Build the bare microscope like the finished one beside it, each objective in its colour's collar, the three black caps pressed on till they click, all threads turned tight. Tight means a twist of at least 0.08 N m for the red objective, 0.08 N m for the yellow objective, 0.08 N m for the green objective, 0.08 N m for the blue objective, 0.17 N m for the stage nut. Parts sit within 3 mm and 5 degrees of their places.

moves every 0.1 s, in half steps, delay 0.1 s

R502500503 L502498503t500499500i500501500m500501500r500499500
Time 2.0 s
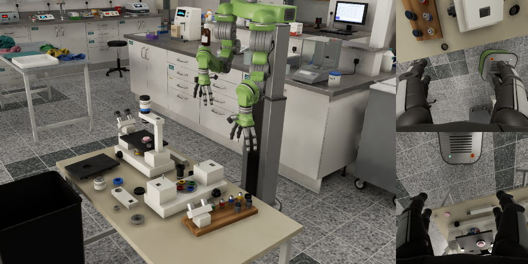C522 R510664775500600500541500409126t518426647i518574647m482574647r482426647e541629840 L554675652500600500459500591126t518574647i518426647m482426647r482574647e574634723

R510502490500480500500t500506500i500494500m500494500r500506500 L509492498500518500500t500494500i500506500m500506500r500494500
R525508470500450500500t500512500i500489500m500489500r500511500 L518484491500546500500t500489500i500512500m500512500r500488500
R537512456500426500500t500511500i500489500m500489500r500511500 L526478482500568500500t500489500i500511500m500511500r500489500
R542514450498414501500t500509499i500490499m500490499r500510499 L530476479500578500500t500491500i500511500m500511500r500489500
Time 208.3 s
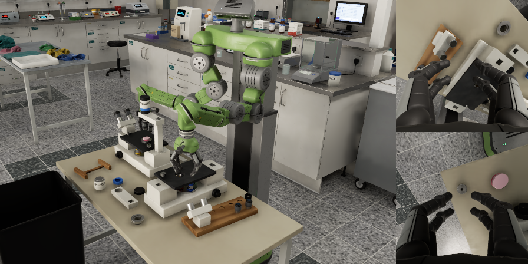C522 R423721793500600500541500409035t518474646i518525647m482525647r482474647e495666767 L490678590499600500406499534045t519531646i518470647m482470646r482530647e539636646

L596494411500416500500
L594492416498422501500e530492449
Re500500500 L584490429497448499500e528480459
L566490446499478498500
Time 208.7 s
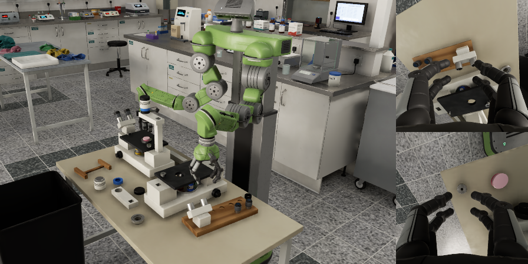C522 R423721793500600500541500409035t518474646i518525647m482525647r482474647e495666767 L511677569499600501405500469045t519531646i518470647m482470646r482530647e545636635

L537492470
L511496491497500499500
L501498502
hold
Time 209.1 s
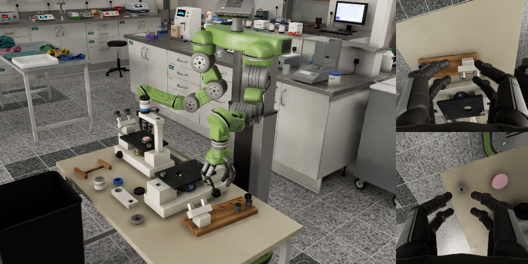C522 R423721793500600500541500409035t518474646i518525647m482525647r482474647e495666767 L520676562500600501409500460045t519531646i518470647m482469646r482530647e548633631

L501498502500500500500
L501498502
R502510499
R500532500
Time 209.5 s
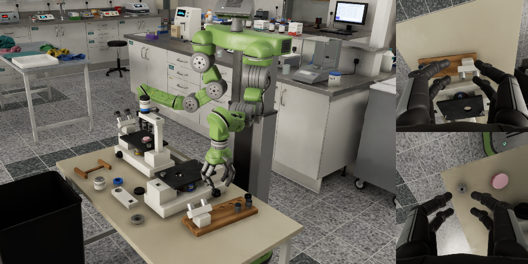C522 R423721793500600500541500409035t518474646i518525647m482525647r482474647e495666767 L520676562500600500409500459045t519531646i518470647m482469646r482530647e548633631

R500550500
R501554502
R501542502
hold
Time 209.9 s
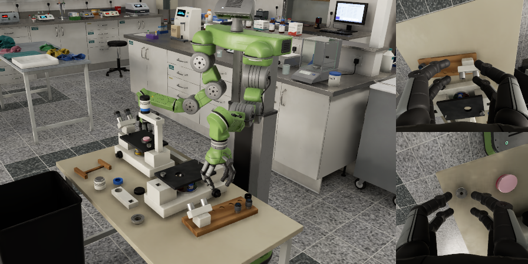C522 R423730792500600500541500409035t518474646i518525647m482525647r482474647e495669767 L520676562500600500409500459045t519531646i518470647m482470646r482530647e548633631

hold
hold
R503500501t500505500i500495500m500494500r500505500
hold
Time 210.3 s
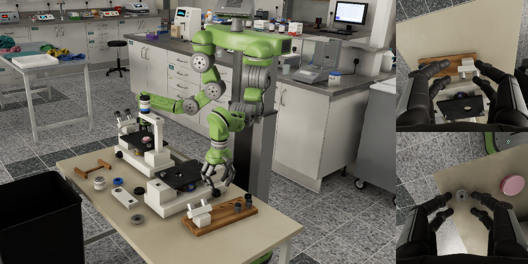C522 R423732793500600500541500409035t518474646i518525647m482525647r482474647e495670767 L520676562500600500409500459045t519531646i518470647m482469646r482530647e548633631

Rt500505500i500495500m500494500r500505500
Rt500505500i500495500m500494500r500505500
Rt500505500i500495500m500494500r500505500
Rt500505500i500495500m500494500r500505500
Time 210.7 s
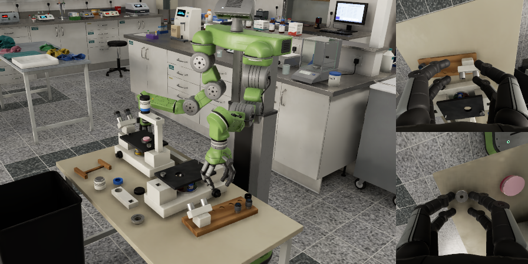C522 R423732793500600500541500409023t518481646i518519647m482518647r482480647e496670767 L520676562500600500409500459045t519531646i518470647m482469646r482530647e548633631

Rt500499500i500500499m500494500r500505500
Rm500494500r500505500
Rm500494500r500505500
Rm500494500r500505500
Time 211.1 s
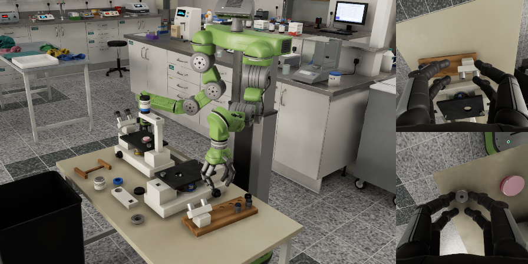C522 R423732793500600500541500409022t518481647i518519646m482511647r482486647e496670767 L520676562500600500409500459045t519531646i518470647m482469646r482530647e548633631

Ri500501501m500495500r500505500
Rr500505500
Rr500505500
Rt500504499i500495498m500494497r500504498
